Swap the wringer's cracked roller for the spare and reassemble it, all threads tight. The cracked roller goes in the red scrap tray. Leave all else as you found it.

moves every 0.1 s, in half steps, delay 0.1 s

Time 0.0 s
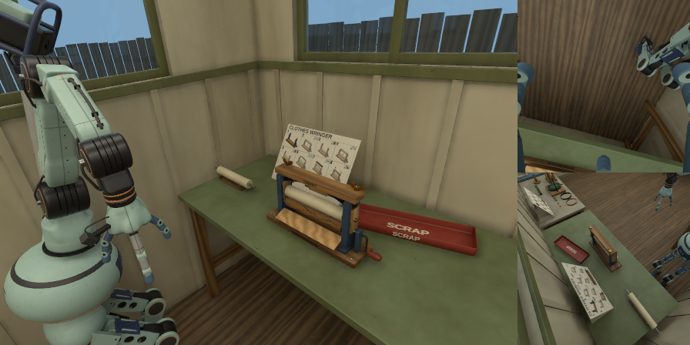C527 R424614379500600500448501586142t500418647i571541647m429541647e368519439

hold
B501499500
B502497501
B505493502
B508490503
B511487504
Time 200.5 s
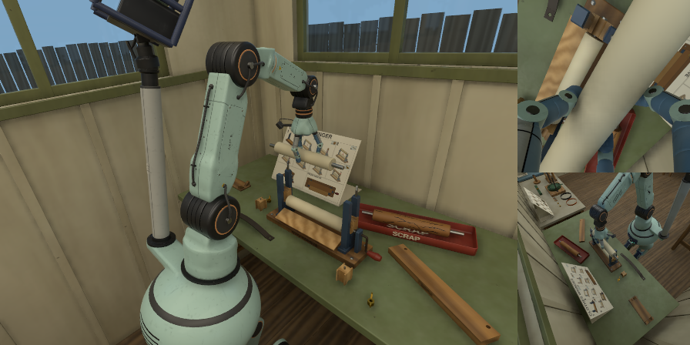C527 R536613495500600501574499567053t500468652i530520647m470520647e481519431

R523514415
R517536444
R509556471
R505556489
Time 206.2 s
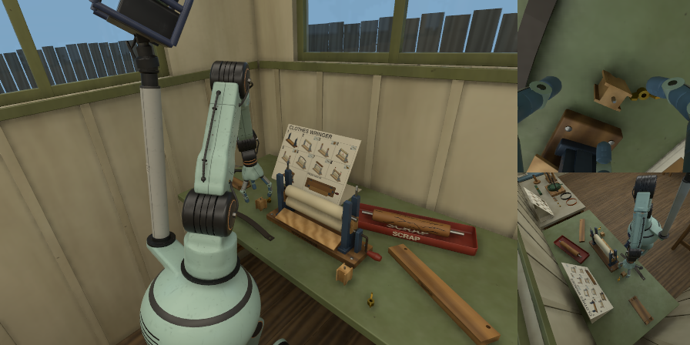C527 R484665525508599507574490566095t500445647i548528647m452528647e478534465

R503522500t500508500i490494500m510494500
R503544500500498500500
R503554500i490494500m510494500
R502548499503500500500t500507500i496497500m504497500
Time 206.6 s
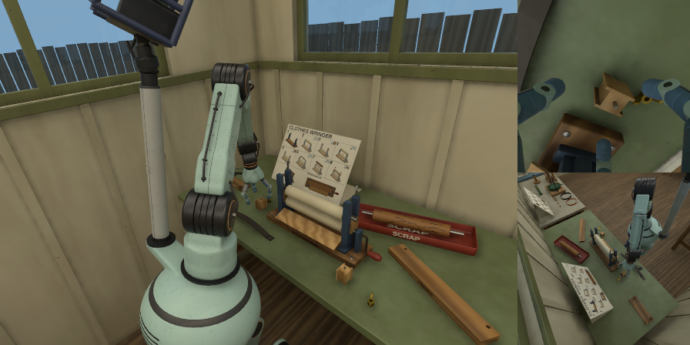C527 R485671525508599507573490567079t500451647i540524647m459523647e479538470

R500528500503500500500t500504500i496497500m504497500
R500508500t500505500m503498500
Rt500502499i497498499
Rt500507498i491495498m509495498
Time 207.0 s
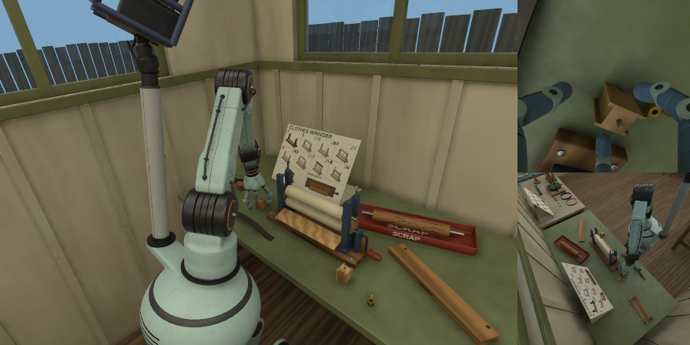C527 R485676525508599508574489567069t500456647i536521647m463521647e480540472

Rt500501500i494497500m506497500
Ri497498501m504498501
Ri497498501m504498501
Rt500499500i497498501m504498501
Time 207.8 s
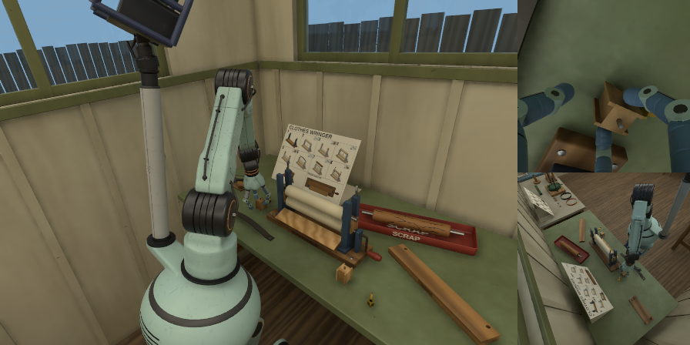C527 R485676524508599508573489567053t500458647i527515648m473515648e480540472

Ri496498501m504498501
hold
Ri496498501m504497500
Rm505497500
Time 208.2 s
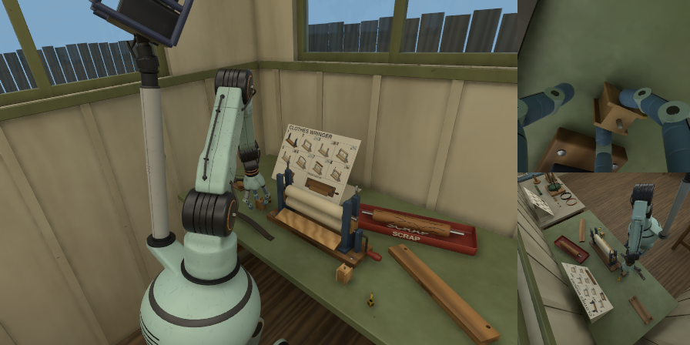C527 R485676525508599508573489567048t500458647i523514649m477513649e480540472

Ri496498501
Ri495497500m506498500
Rm506498499
R500500500
R500486500i495499499
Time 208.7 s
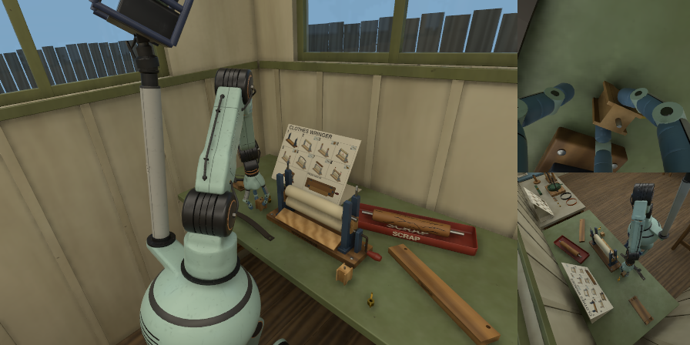C527 R485676525508599508573489567046t500458647i523512651m478512650e480540472

R500470500
R504448495
R509430489
R516412484
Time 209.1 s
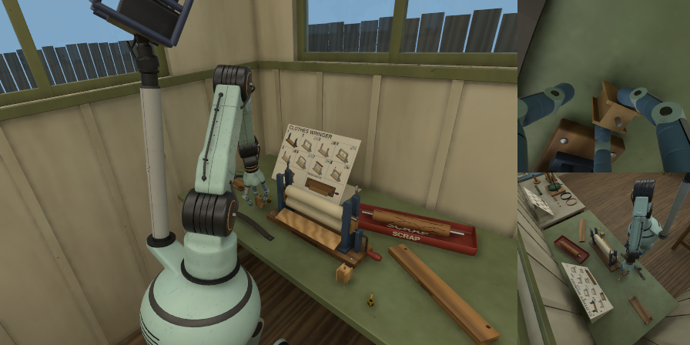C527 R485669524508599508573489567045t500458647i523511651m478511650e479536468

R522398479
R527390476
R529386475
R529386472
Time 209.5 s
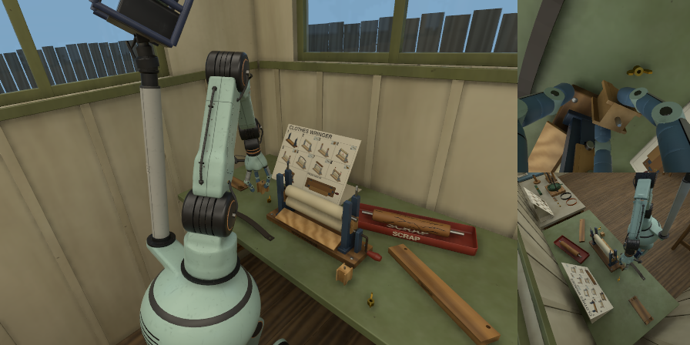C527 R491645519508599508573489567045t500458647i523512651m478511650e477524447

R531386471
R534388471
R534390471
R534406471
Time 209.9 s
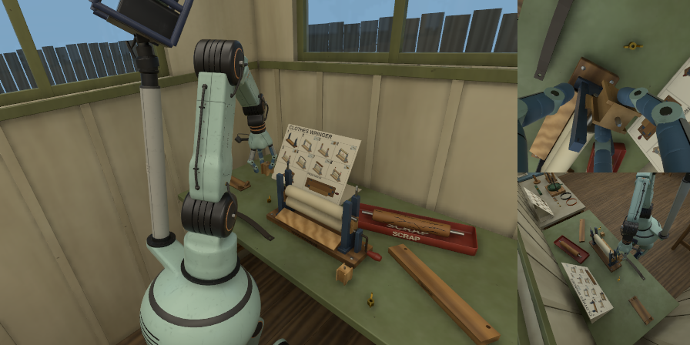C527 R497623514508599509573489567045t500458647i523512651m478511650e475519434

R535424470
R542456465
R547488462
R542524465
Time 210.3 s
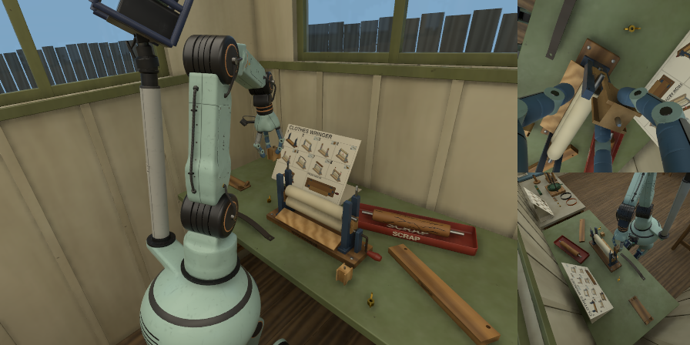C527 R505607507508599508573489567045t500458647i523512651m478511650e473516424

R527550476
R514554488
R503542498
R500522500
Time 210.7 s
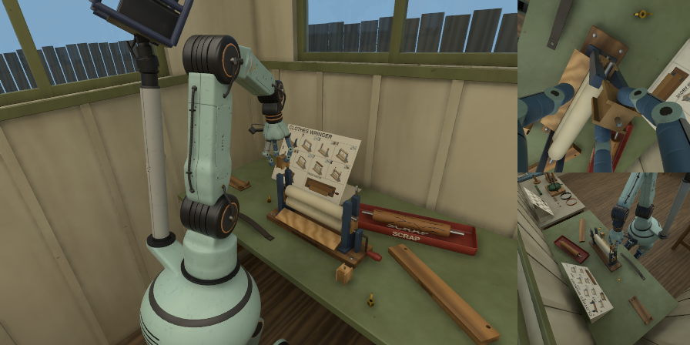C527 R511616502508599508573489567045t500458647i523512651m478511650e474517425

hold
R500500500
hold
hold
R504502502502500499500
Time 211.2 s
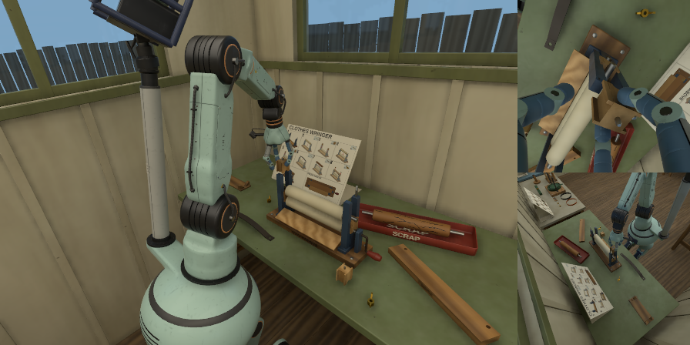C527 R511618502508599508573489567045t500458647i523512651m478511650e474517425

R505506504503500498500
R504512502
R501516502
R500520500
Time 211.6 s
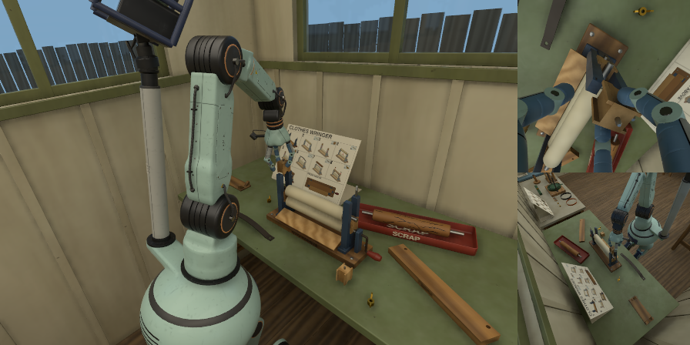C527 R512620502509599509573487567045t500458647i523512651m478511650e474517426

R500526500
R500542500
R501554502
R501560502
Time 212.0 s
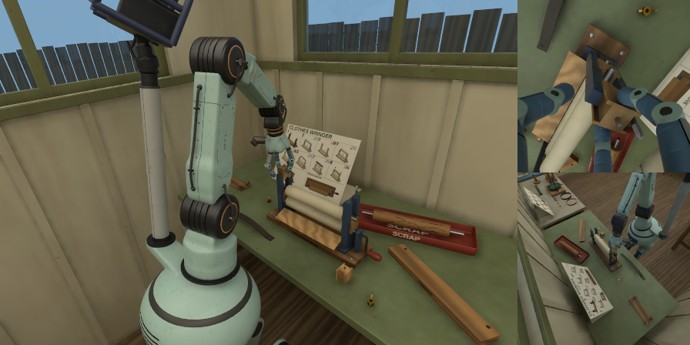C527 R512629502509599509573487567045t500458647i523511651m478511650e477518431

R501558502
R500542500
R500526500
R500512500
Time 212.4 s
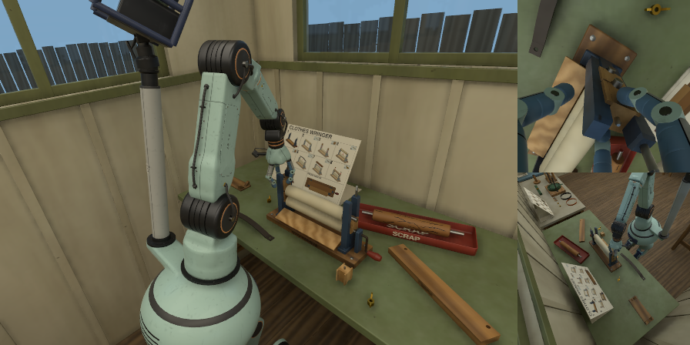C527 R512639503509599509573487567045t500458647i523511651m478510650e479520436

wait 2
Ri496500499m504500499
Ri499500500m501500500
Rt500499500i501501500m499501500
R500498500t500496500i503502500m497502500
R500484500t500494500i504503499m496503499
R500464500t500489500i516511496m483511497
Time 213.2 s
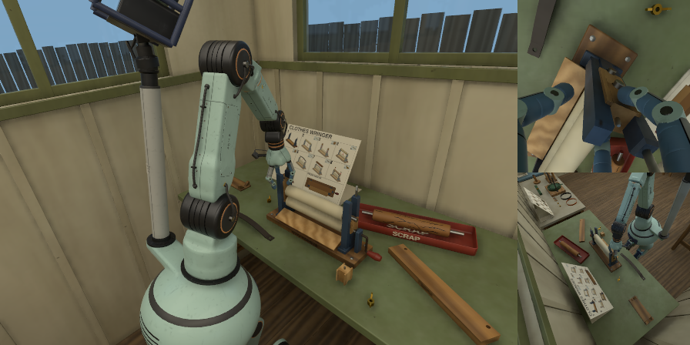C527 R512639502509599509573487567048t500457647i524511651m477511650e479520436

R500440500t500495500i513510496m486510497
R500422497t500501500i509507497m490507497
R505422487t500507500i502502498m498502498
R512432472t500509500
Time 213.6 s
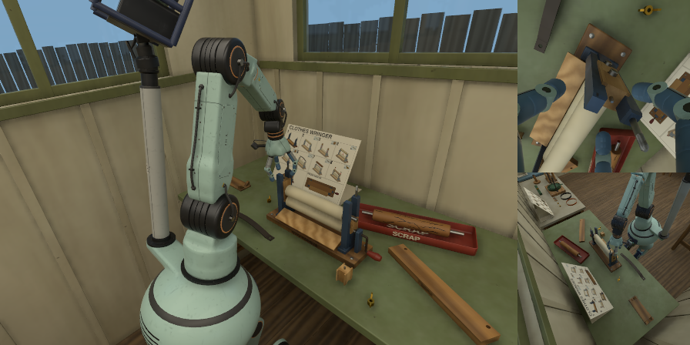C527 R512625502509599510573487567073t500451647i537521647m464521647e475517427

R520464452t500507500i499499500
R527496434i499500500
R535528418498500501500
R540548408
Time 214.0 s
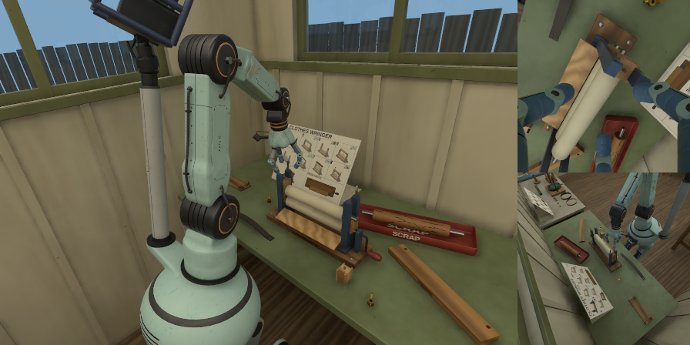C527 R517619490509599510573487567066t500459647i536520647m464520646e470515419

R542556401498502501500
R543558398
R543560395
R542560397
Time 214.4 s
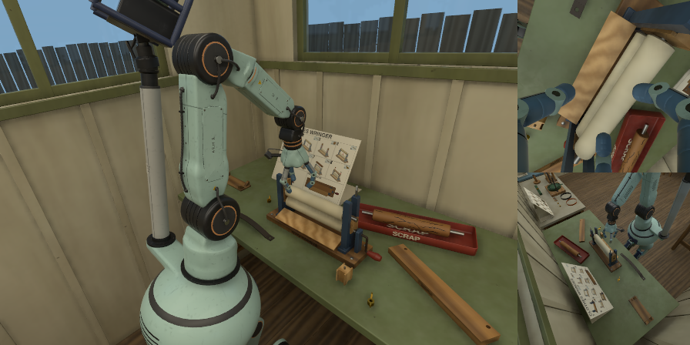C527 R526630472508599510574488566066t500459647i536521647m464520646e469515419

R543558398497500500500
R545558397
R545560397
R543560395
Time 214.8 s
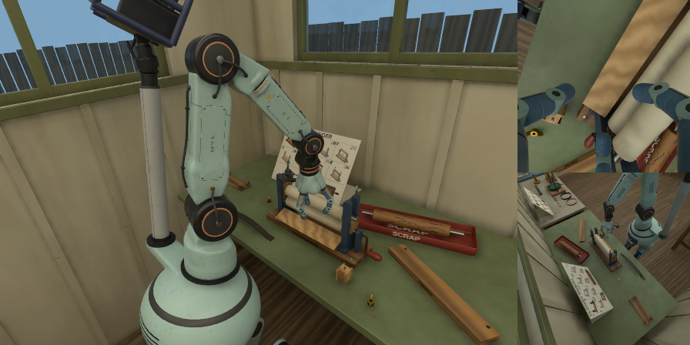C527 R536644447507599509574489566066t500459647i536521647m464520646e478517423

R545560397
R541558402
R537556415
R530552432
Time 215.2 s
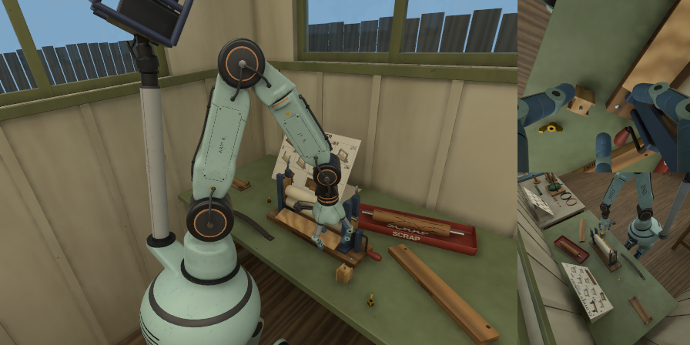C527 R545655427507599509574489566066t500459647i536521647m464520646e491520423

R523544449
R516532464
R509516481
hold
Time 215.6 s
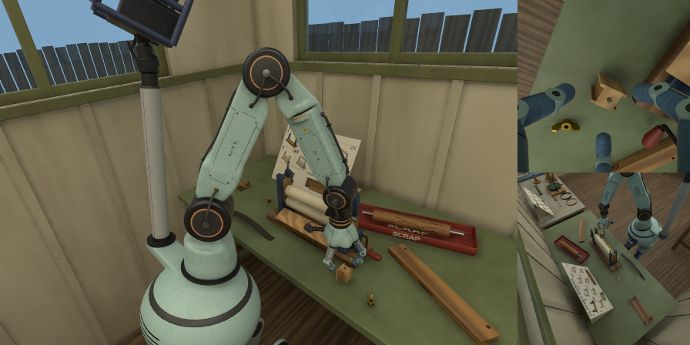C527 R550664416508599508574489566066t500459647i536521647m464520646e503526420

hold
hold
hold
R500524500
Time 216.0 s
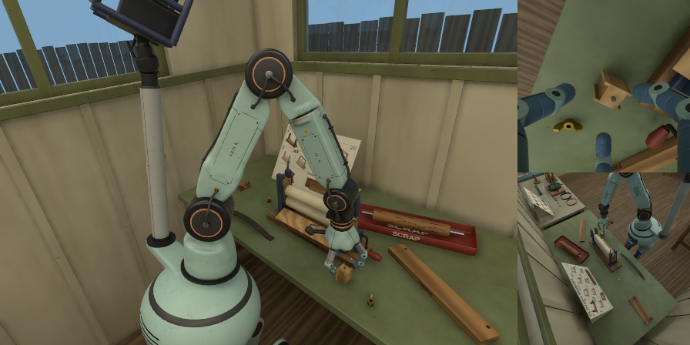C527 R550665415508599507574489566066t500459647i536521647m464520646e504526420

R501546502
R503552500
R503546500497500500500
R500528500
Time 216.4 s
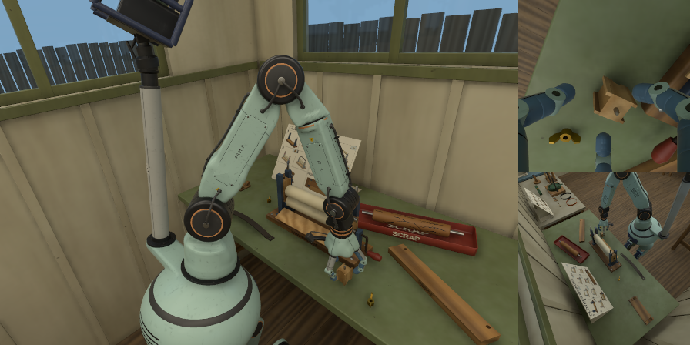C527 R550672415508599507574490566066t500459647i536521647m464520646e511530420

R500510500
hold
hold
Ri497498502m504498502
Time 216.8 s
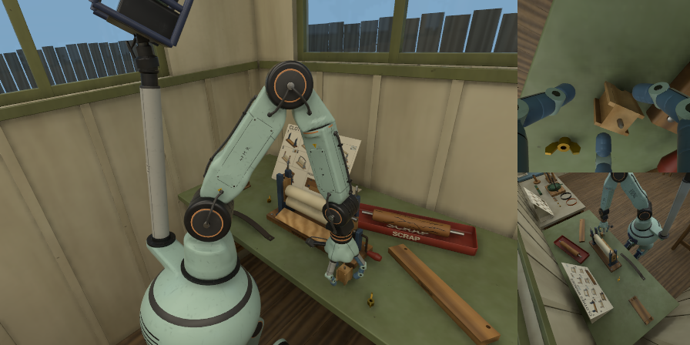C527 R550676415508600506574490567066t500459647i536521647m464520646e515532420

hold
hold
Ri497498501m504498501
Ri497498501m504498501
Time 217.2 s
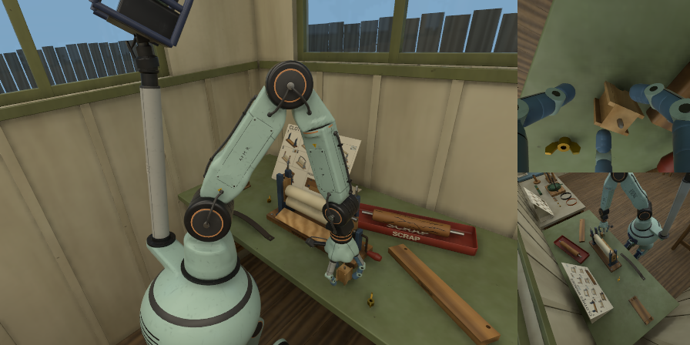C527 R550676415508600506574490567061t500459647i533519649m468518648e514532420

Ri497498501
Ri496498501m504498501
Ri496498501m504498501
Ri495497500m504497500
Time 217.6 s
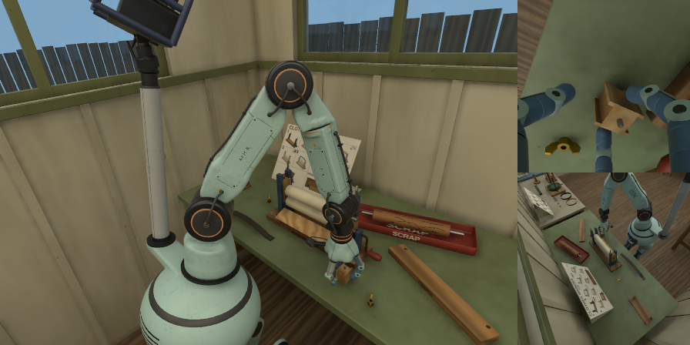C527 R550676415508600506574490567056t500459647i529517650m472516649e514532420

Ri494497500m505497500
Ri494496499m506497499
Ri494496499m506497499
Ri494496499m506497499
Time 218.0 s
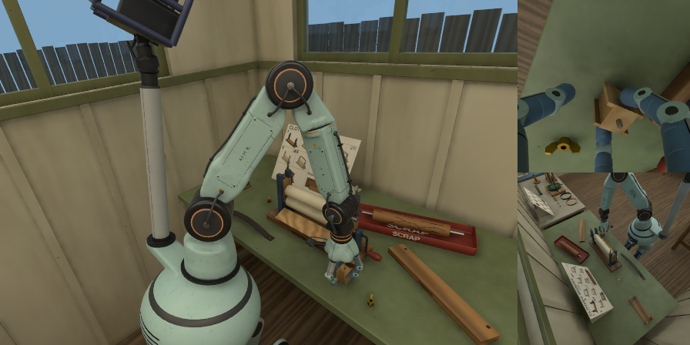C527 R550676415508600506574490567046t500459647i523513650m478513649e514532420

Ri493497499m506497499
hold
Ri494499499
hold
R500498500
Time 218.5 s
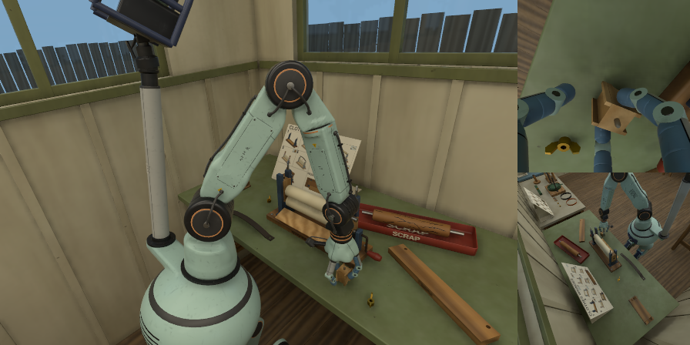C527 R550676415508600506574490567045t500459647i522511650m478511650e514532420

R500486500
R500468500
R499446498
R497430500
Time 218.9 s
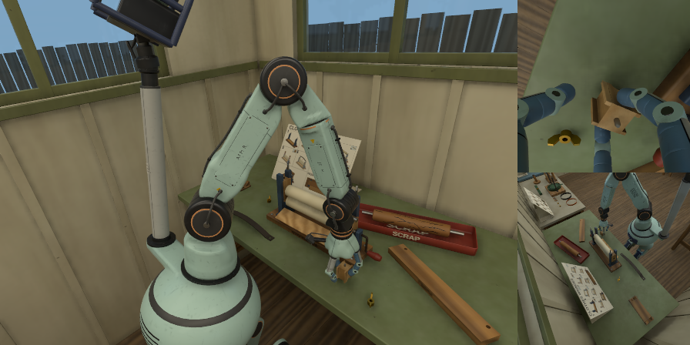C527 R551669415508599506574490567044t500459647i522511650m478511650e508528420

R497410500
R500398500
R503396508
R507400520
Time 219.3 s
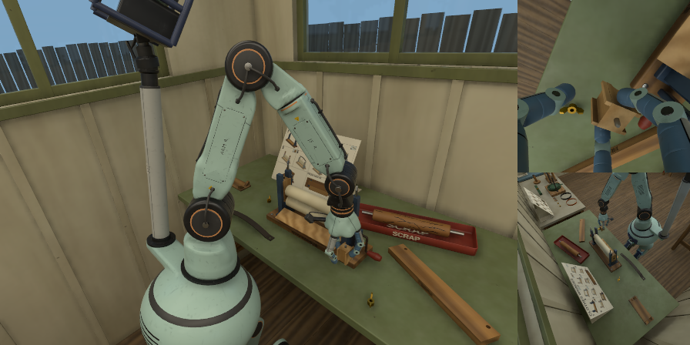C527 R550651415509599506574489566044t500459647i522511650m478511650e494521420

R513396532
R515392538
R516398540
R517416542
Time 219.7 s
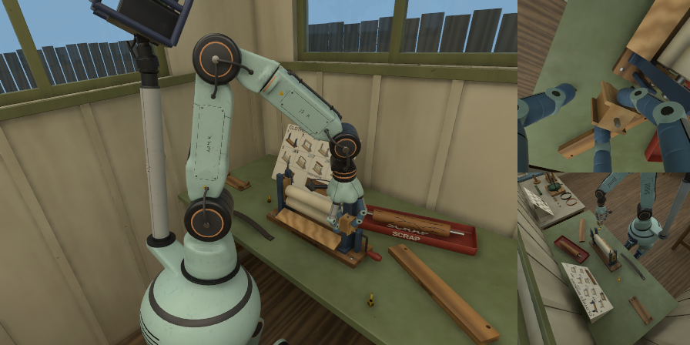C527 R553628422509599506574490566044t500459647i522511650m478511650e477517421

R521442554
R529470568
R532486576
R529494572
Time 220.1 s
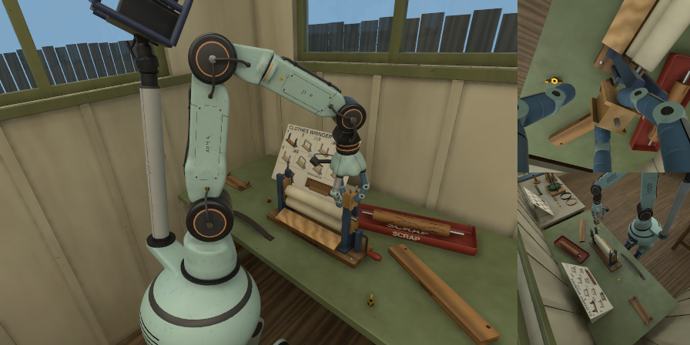C527 R559617437508599506574490566044t500459647i522511650m478511650e476516422

R522502555
R514510534
R507508517
hold
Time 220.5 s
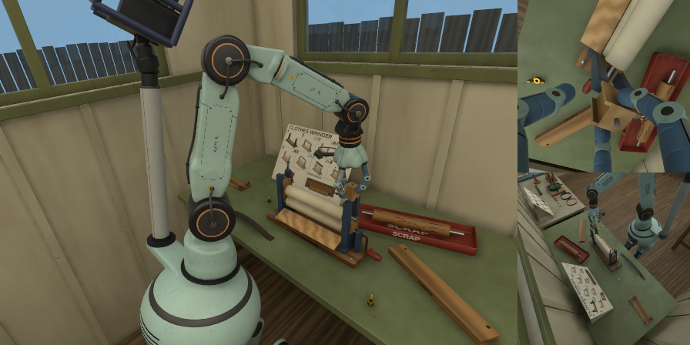C527 R562618445508599506574490567044t500459647i522511650m478511650e480517423

hold
hold
R502504503503502498500
R505506507
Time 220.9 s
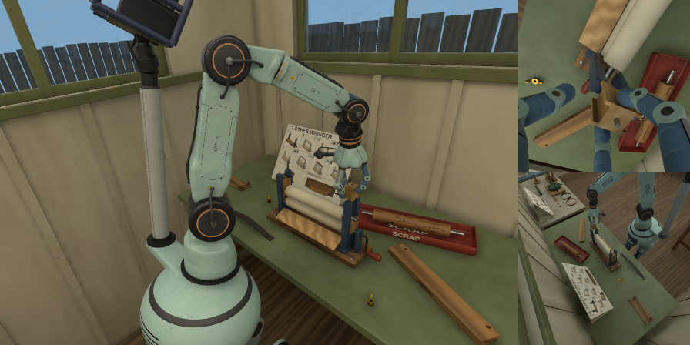C527 R562619446508599507574489566044t500459647i522511650m478511650e480518423

R503510505
R501516502
R500522500
R502526499
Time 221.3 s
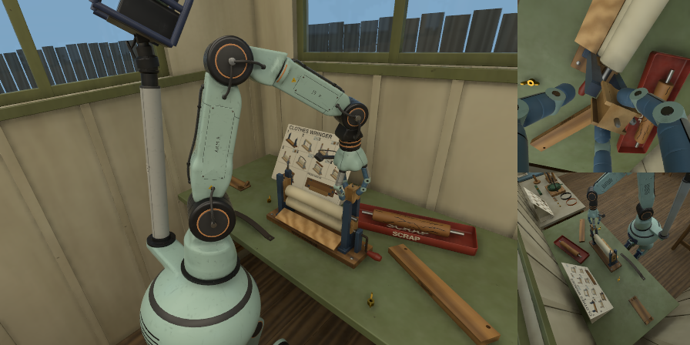C527 R563621446509599508574488566044t500459647i522511650m478511650e482518424

R500540500
R500556500
R501560502
R501558502
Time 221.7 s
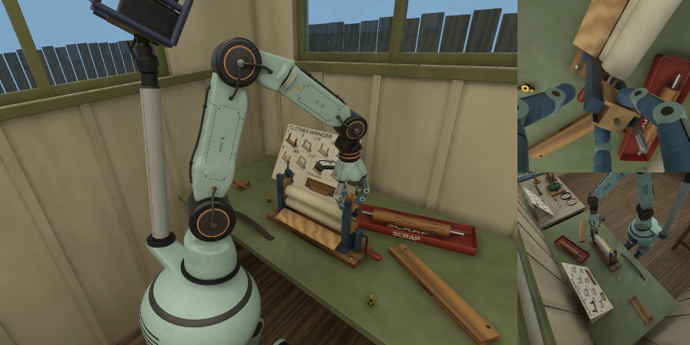C527 R563633447509599508574488566044t500459647i522511650m478511650e488520425

R500542500
R500524500
R500512500
hold
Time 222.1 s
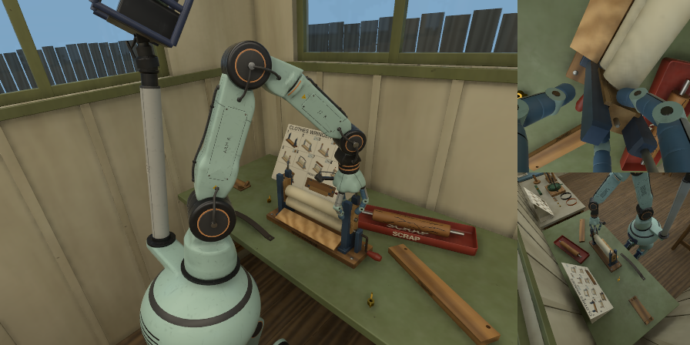C527 R563639447509599508574488566044t500459647i522511650m478510650e491521426

hold
Ri496500499m504500499
Ri499500500m501500500
Rt500499500i501501500m499501500
R502498499t500496500i503502500m497502500
R502484499t500494500i504503499m496503499
R500462500t500490500i517512496m483511497
R497440500t500495500i513509497m487509497
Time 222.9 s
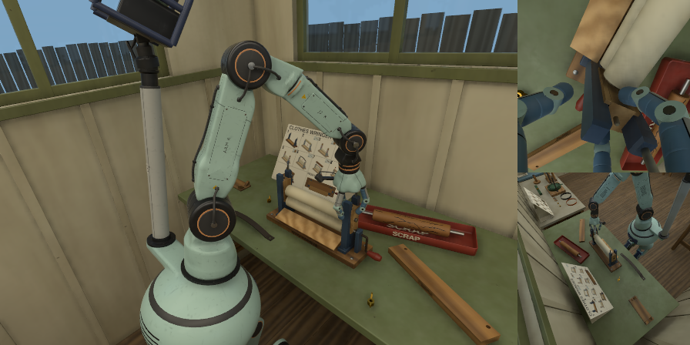C527 R563638446509599508574488566050t500456647i525512650m476512650e491521426

R496422501t500501500i509506498m491507498
R487422509t500506500i502502499
R474436519500500503500t500508500i499500500m501501500
R453466531t500506500
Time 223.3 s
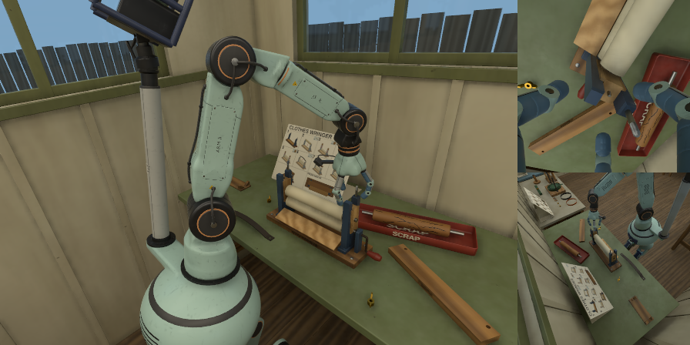C527 R562623447509599508574488566071t500453647i537521647m464520647e482518424

R434496542498500504500i499500500
R419520552496500505500
R408534561495500506500
R403540564495500506500
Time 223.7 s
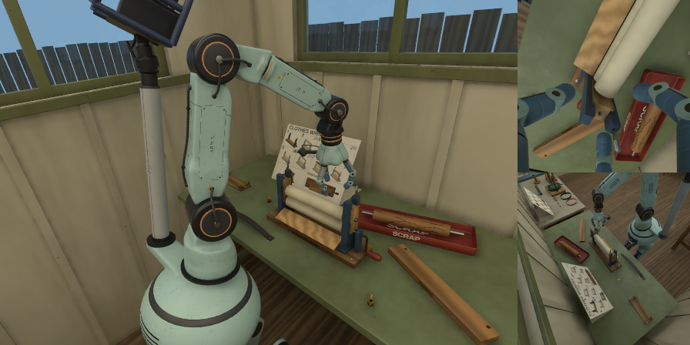C527 R548620456507600506575490566066t500459647i536521647m465521647e473516422

R402540565496498508500
R400542566496498508500
R398544567494500509500
R403542567494500509500
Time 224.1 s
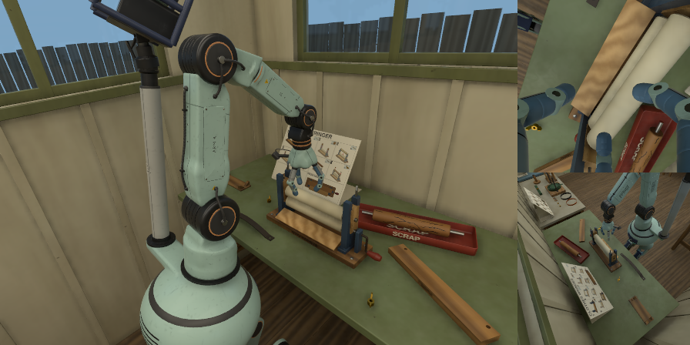C527 R524630471502600501575497567066t500459647i536521647m465521647e472516422

R403542564496498508500
R411548558496498508500
R422556553496500508500
R424568552499500508500
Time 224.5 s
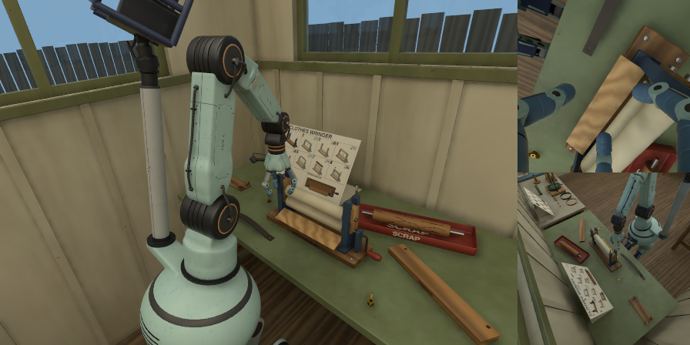C527 R506638483498600497574503567066t500459647i536521647m465521647e476517427

R419578555499500508500
R421582554497500507500
R421582554496500505500
R430572547
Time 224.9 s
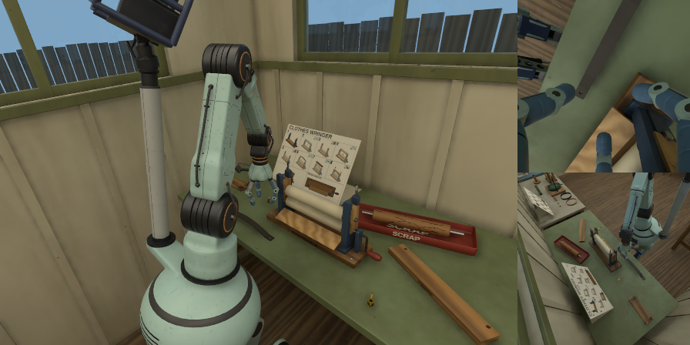C527 R488654494494600493574509567066t500459647i536521647m465521647e480523445

R440562540501500504500
R456546531
R469532522
R484518512501500502500
